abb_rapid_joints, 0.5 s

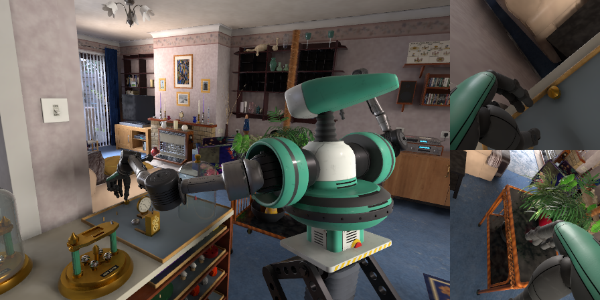R joints 103 79 -33 101 -92 115 -161, 380 -426 1243, 0 -1 -100, 100 -1 0, 96, tips 15 -12 123, 21 106 124, 4 106 125, -13 107 122, -28 104 102. L joints 70 61 -51 64 58 -61 25, 633 538 883, 0 -1 -100, -91 -41 1, 31, tips 16 -24 125, 24 -70 126, 7 -70 125, -10 -40 66, -21 -39 59. Torso joints 209. Base. Camera -452 642 1332, 85 -47 -22, -48 -88 4
T_ROB_R: MoveAbsJ [103.2,79.3,-32.7,101.3,-92.2,115.5,-161.5], vmax, fine, tool0;
T_ROB_R: g_MoveTo 96.0;
T_ROB_R: Set_thumb [15.0,-12.1,123.1];
T_ROB_R: Set_index [21.1,105.7,124.2];
T_ROB_R: Set_middle [4.0,106.3,125.3];
T_ROB_R: Set_ring [-12.5,106.7,121.6];
T_ROB_R: Set_little [-28.1,104.4,102.2];
T_ROB_L: MoveAbsJ [69.9,61.2,-50.9,63.8,58.1,-60.9,24.6], vmax, fine, tool0;
T_ROB_L: g_MoveTo 30.5;
T_ROB_L: Set_thumb [15.5,-24.3,124.5];
T_ROB_L: Set_index [23.7,-69.8,125.6];
T_ROB_L: Set_middle [6.5,-69.9,125.2];
T_ROB_L: Set_ring [-9.6,-40.1,66.0];
T_ROB_L: Set_little [-21.3,-39.3,59.2];
Set_torso [208.9];
Set_base [0.0,0.0,0.0];

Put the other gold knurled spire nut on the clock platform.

T_ROB_R: MoveAbsJ [103.2,79.3,-32.7,101.4,-92.1,115.5,-161.4], vmax, fine, tool0;
T_ROB_R: Set_thumb [14.9,-12.0,123.1];
T_ROB_L: MoveAbsJ [77.8,45.0,-54.1,45.9,43.4,-63.0,38.5], vmax, fine, tool0;
T_ROB_L: g_MoveTo 30.8;
T_ROB_L: Set_thumb [15.4,-24.4,124.5];
T_ROB_L: Set_index [23.7,-69.6,125.6];
T_ROB_L: Set_middle [6.6,-70.1,125.3];
T_ROB_L: Set_ring [-9.6,-40.1,66.1];
T_ROB_L: Set_little [-20.8,-38.6,58.6];
